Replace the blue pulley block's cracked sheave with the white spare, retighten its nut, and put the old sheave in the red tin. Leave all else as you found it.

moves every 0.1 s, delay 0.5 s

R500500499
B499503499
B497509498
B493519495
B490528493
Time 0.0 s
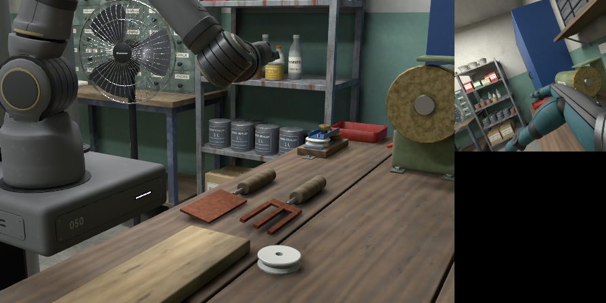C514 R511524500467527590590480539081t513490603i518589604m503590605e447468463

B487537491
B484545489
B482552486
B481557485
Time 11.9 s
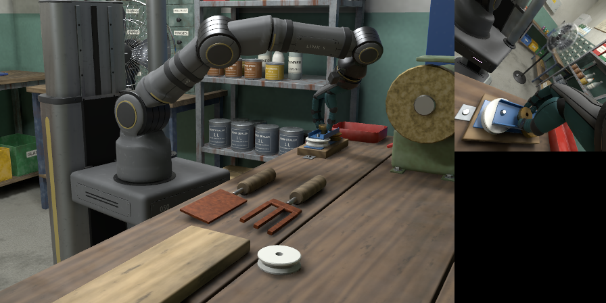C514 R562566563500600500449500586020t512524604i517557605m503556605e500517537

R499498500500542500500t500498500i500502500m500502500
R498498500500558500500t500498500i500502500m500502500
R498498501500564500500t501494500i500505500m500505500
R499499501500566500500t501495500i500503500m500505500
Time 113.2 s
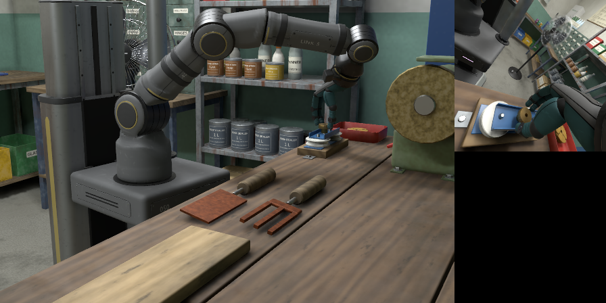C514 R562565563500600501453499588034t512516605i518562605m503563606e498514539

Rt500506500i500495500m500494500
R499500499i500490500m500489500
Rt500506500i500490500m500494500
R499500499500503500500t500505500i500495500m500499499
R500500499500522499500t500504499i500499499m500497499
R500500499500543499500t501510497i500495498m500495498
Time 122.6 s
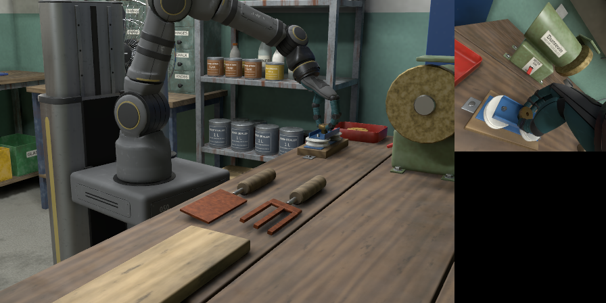C514 R562566564500600502556501418021t513524604i519557605m503557605e472495558

R499500499499523501500
R499499499
hold
hold
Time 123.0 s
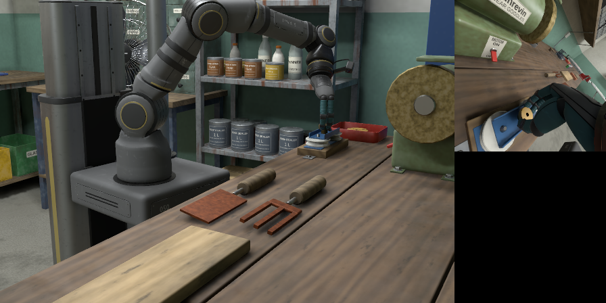C514 R562566564501600501481501402021t513523604i519556605m503557605e491504557

Rt502511497i499492498m500497499
R500497499501497500500t501504499i500497499m500499499
R500497500501478500500t500499500i500501500m500501500e487488494
R500497500500457500500t500499500i500501500m500501500
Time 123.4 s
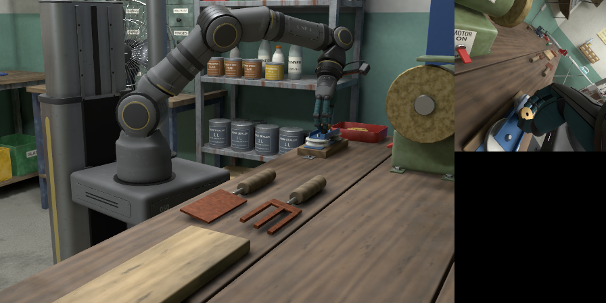C514 R562566564500600500454500411021t513523604i519556605m503557605e499511559

R499498500500442500500t500498500i500502500m500502500
R499499501500436500500t500498500i500502500m500502500
R498499501500435500500t500496500i500504500m500504500
R498499500500435500500t500496500i500503500m500502500
R497499500500435500500
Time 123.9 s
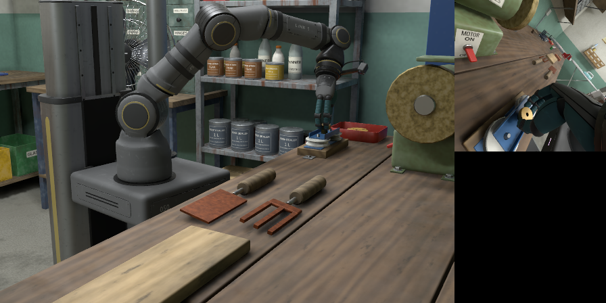C514 R563566564500600501467501406023t513522604i519558605m503558605e498510559

R497500500500436500500i499501500m500501500
R498500499500441500500
R500499498500448499500t499499500
R501498498501456498500
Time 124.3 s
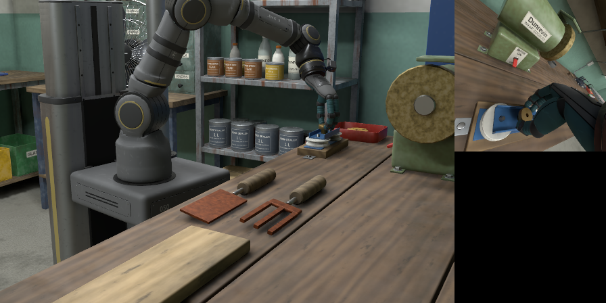C514 R562566564500600501541501409030t513519604i519561605m503561605e482499556

R501497497501461498500
R501498498501464499500
R501498498500463500500
R500499498500459500500
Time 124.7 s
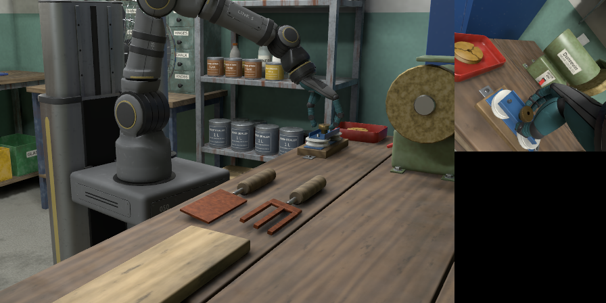C514 R561566565498600500592502461033t513517604i518562605m503563605e465493560

R500499498501453500500
R500499498501446500500
R500499499501439500500
R500500498501436499500
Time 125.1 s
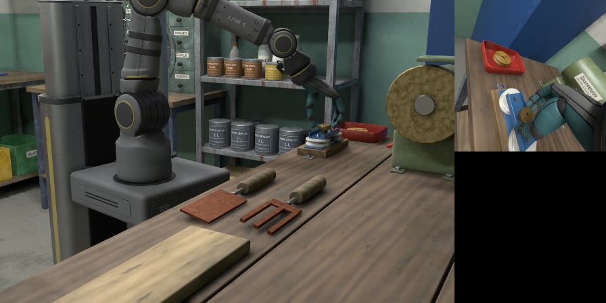C514 R561566564499600500600501507034t512516604i518562605m503563605e462493561

R500500498501434500500
R500500498501434500500
R500500497500434500500
R500500497500435500500
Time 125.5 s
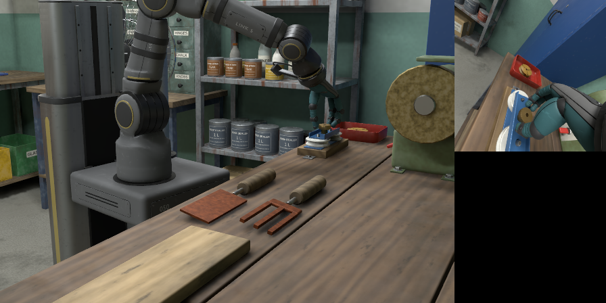C514 R561565564499600499580501560034t512516604i518562605m503563605e467494555

R500501497500439501500
R500501498500457501500
hold
hold
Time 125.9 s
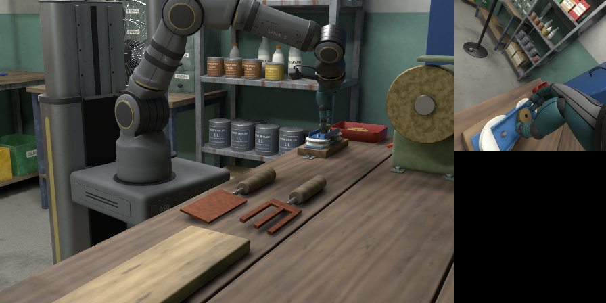C514 R562565564500600500513500599034t512516604i518562605m503563605e482501543

hold
hold
R500500500t500502500i500498500m500498500
Rt500508500i500492500m500492500
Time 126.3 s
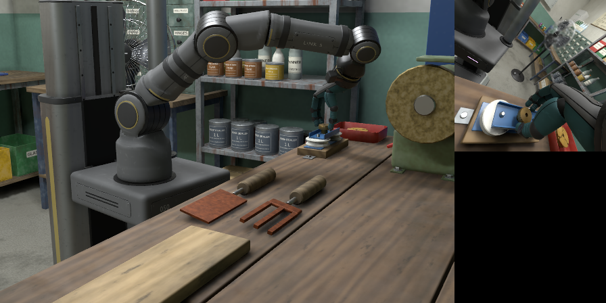C514 R562566563500600500450500587034t512516604i518562605m503563605e499514539

Rt500504500i500496500m500496500
R499500499500503500500t501505499i500497499m500499500
R499500500500521500500t501510497i500495498m500499499
R499500500500542500500t501508499
R499499500500558500500t501507499
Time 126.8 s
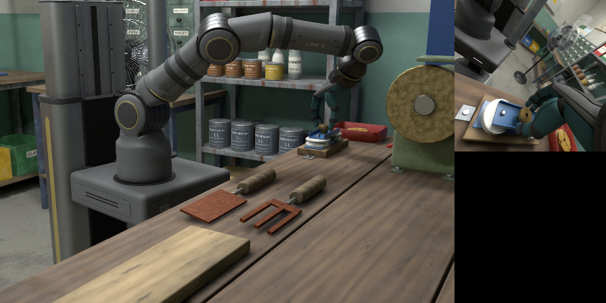C514 R562566563500600500448500585028t512519604i518559605m503560605e500516540

R499499501500564500500t501508498
R499499501500566500500t502510498i499495499
R499499501500566500500t502512497i499494499m500498500
R499500501500566499500t503513497i499493499
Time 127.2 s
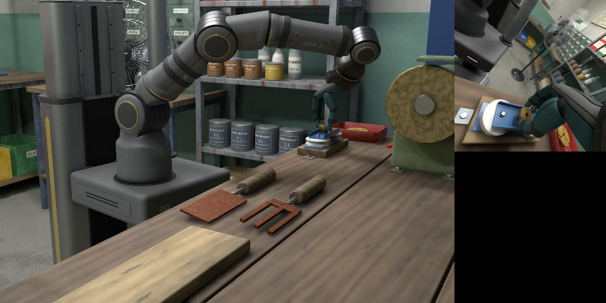C514 R562566563500600500460500592023t512522604i518557605m503558604e499514539

R500500500500565499500t503515496i500492498m500497499
R500500500500560499500
R500499500500555499500t503516496i499490498m501496499
R500499500500547499500t503515496m501495499
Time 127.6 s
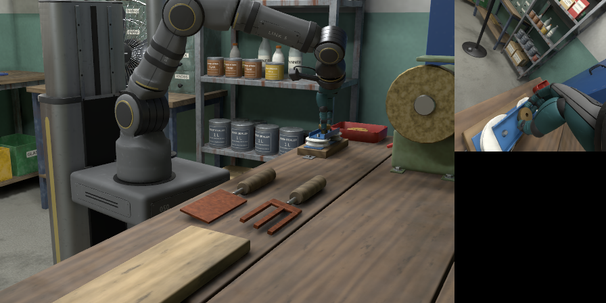C514 R562566564499600499534501594023t512522604i518556604m503557604e482502542

R501499501500541499500i499489497
R501500501500537499500
R501500501500536500500
R500500501500538500500
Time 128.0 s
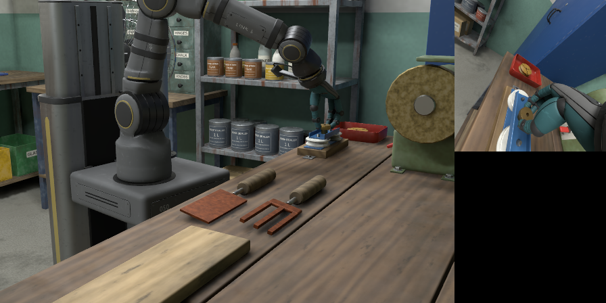C514 R562566564499600500590501545021t512523604i518557605m503557604e467494555

R500500500500543500500
R501500500499551500500
R501499499499559499500
R502499499499564499500
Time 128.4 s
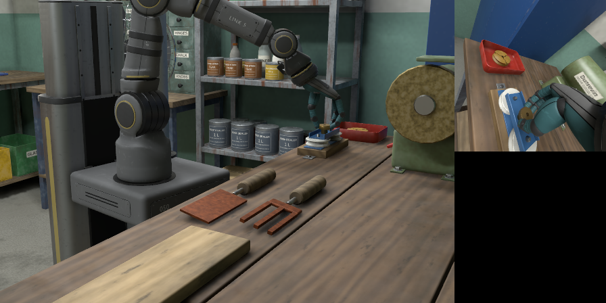C514 R562566564499600500600501496021t512524604i518557605m503557605e462493561

R502499498499566499500
R501500498499566500500
R501500498499566500500
R500500498499566501500e556536502
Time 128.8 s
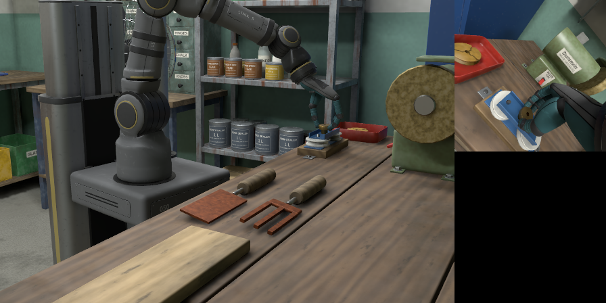C514 R562566564498600501584502445021t512524604i518557605m503558605e465493560

R500500498499563501500
R499500498499544502500t504514496m500494498
R499500499499523501500
hold
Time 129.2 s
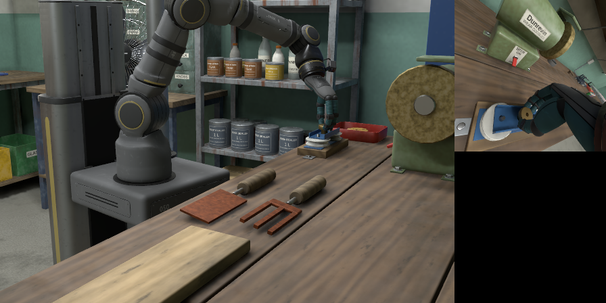C514 R562566564501600502521502402021t512523604i518557605m504557605e482499557

hold
hold
R500499499t502511497i499492498m500496499
R500498499500496500500t501504499i500497499m500499499
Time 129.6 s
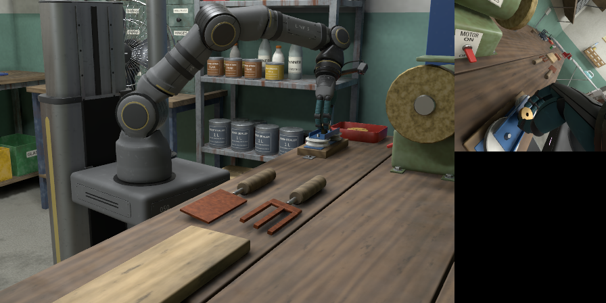C514 R563566564501600500457501410021t512523604i518557605m503557605e498510558

R500498500501478500500t500499500i500501500m500501500
R500498500501457500500t500499500i500501500m500501500
R499498500500442500500t500498500i500502500m500502500
R499498500499436500500t500497500i500502500m500502500
R498499501499435500500t500495500i500504500m500504500
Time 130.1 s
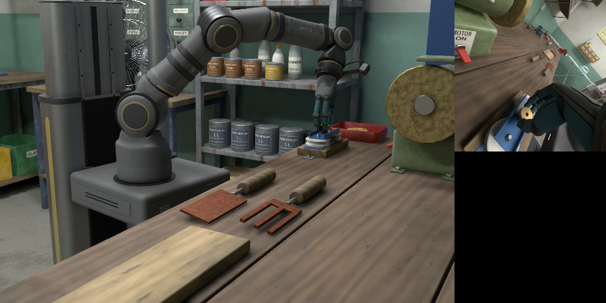C514 R562566564501600500454500411021t513523604i518557605m503556605e500511559

R498499500500435500500t499495500i500503500
R498499500500435500500m501502500
R498500500500436500500
R498499499500442500500
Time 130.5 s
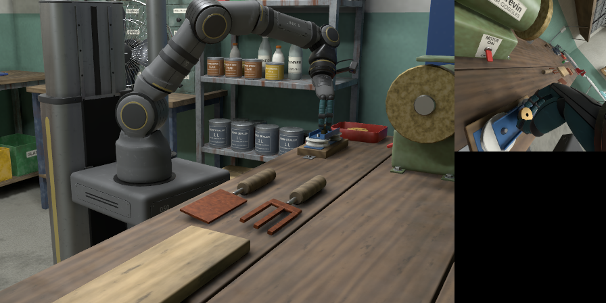C514 R563566564501600501493501400025t514522604i518559605m503559605e491504557

R499499498500448499500
R501498498501456499500
R502498498501461499500
R501498498501464499500
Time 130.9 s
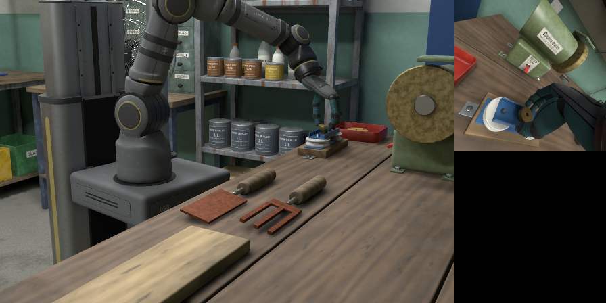C514 R562566564499600501566501425033t513517604i518562605m503562605e472495558

R500498498500463499500
R500499498500459500500
R500499499501453500500
R500499499501445500500
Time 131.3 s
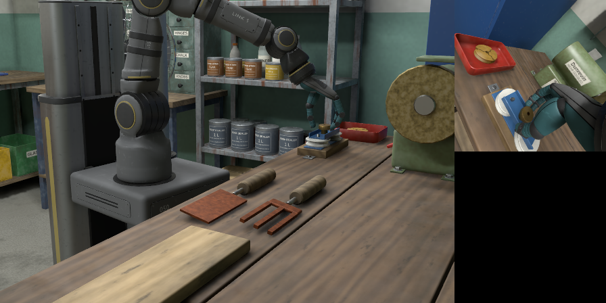C514 R561566565498600500598501480034t513516604i518562605m504563605e462493562

R500499498501439499500e534512462
R500499498501435499500
R500500497501435500500
R500500497501434500500
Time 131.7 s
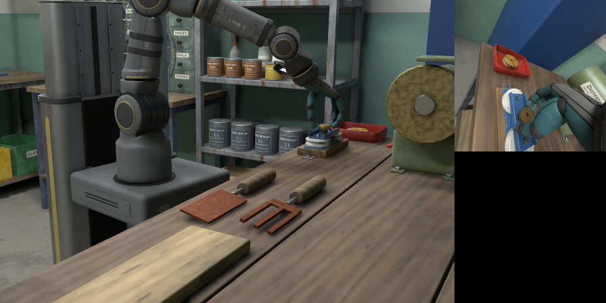C514 R561566564499600499595501531034t513516604i518562605m504563605e465494558

R500500498500434500500
R500500497500435500500
R500501497499439501500
R500501498499457501500
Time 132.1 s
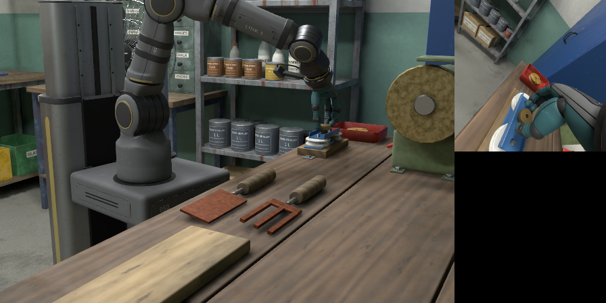C514 R561566564500600499559501581034t513516604i518562605m504563605e474497548

hold
hold
hold
hold
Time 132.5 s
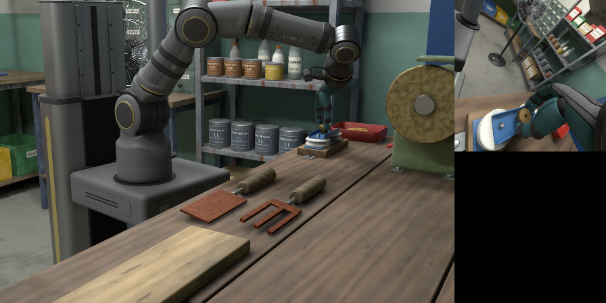C514 R562565564501600500483500599034t513516604i518562605m504563605e491509538

R500500499500500500500t500503500i499497500m500498500
R499501498t500509500i499492500m500492500
Rt500504500i500496500m500496500
R499500499501503500500t500506499i500497499
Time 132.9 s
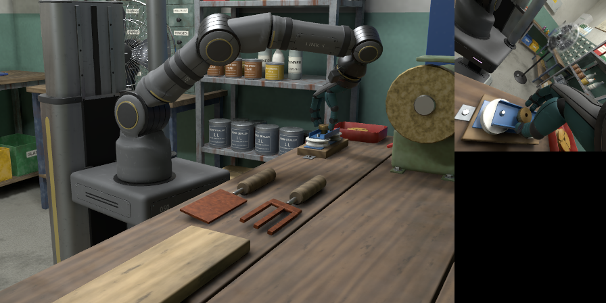C514 R562566563500600500448500585034t513516604i518562605m504563605e500516539

R499500500500522500500t501511497i500494498m500498499
R499500500500543500500t501516495i500490497m500496498
R499499500500558500500t501510498i500494499m500498499
R499499501501563500500i499494499m500497499
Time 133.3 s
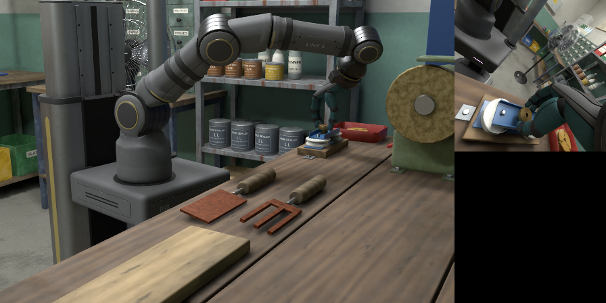C514 R562566563500600500448500585024t513521605i518558606m504558605e500516539

R499499501501565500500t502510498
R499499500500565500500t502513496i499493498
R500499500500565499500t503515496i500493498m500497499
R500499500500564499500t503515496i500492498m500496499
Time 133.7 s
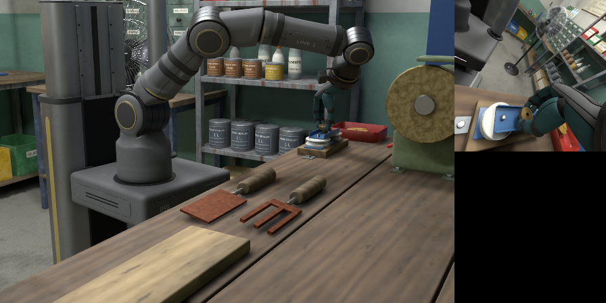C514 R562566563500600499476501597022t512523604i518556605m504558605e495512538

R500499500500561499500t503516496i499491498m500495499
R500499500500555499500t503515496
R501499500500547499500
R501499500500540499500i500489497m500494498
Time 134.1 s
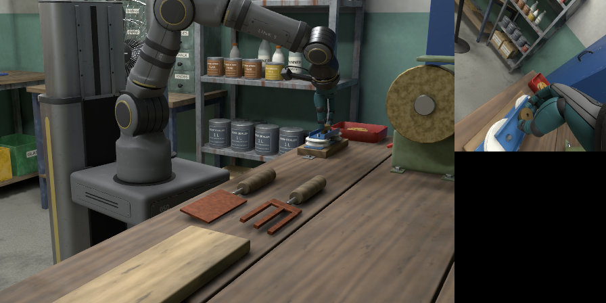C514 R561566564499600500552501586021t512523604i518556605m504557605e478499544

R501500500500537499500
R500500500500536500500t502512496i499490497
R500500500500539500500t502510497i499491497
R500500500500544500500t502512496i499490497
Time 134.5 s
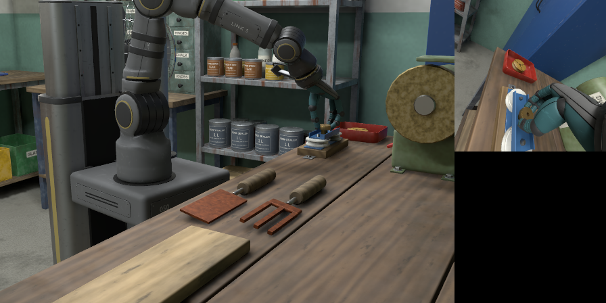C514 R561566564499600500595501530021t512524604i518557605m503558605e465493558

R501499499499552500500t503513496i499488497
R501499499499559499500
R502499498499564499500m501493498
R501499498499566499500t501513496
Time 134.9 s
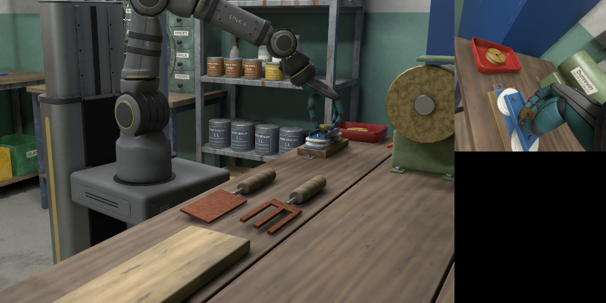C514 R562566564500600501599501485021t513524604i518557605m503558605e461493562

R501499498499566500500
R500500498499566500500
R499500498499566501500
R499500498500563501500
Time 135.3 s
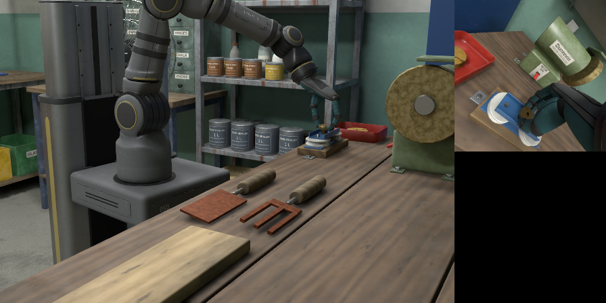C514 R562566564499600501572501430021t514524604i517558605m503558605e468494559

R499500499500544501500
R499500499500523501500
hold
Rt502510498i500494498m500497499
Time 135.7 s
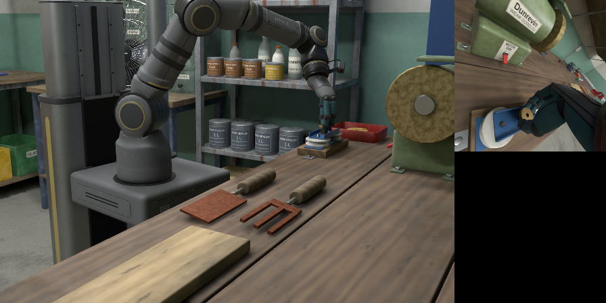C514 R563566564501600501501501400021t512523604i517556605m504557605e487502556

hold
R499499500
Rt502511497
R499499500
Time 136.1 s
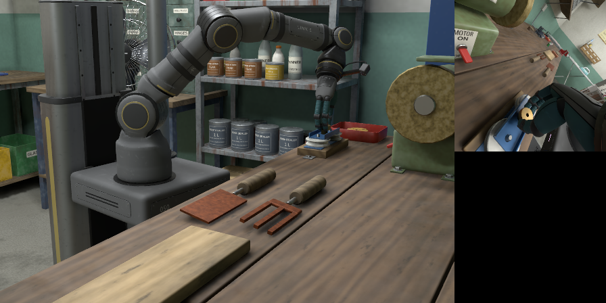C514 R563566564500600500454500411021t512523604i517556605m504557605e500511558

R498499500
hold
R499499500
Rt501512497i499491498m500496499
Rt501513496
Rt501515496i499489497m500495498
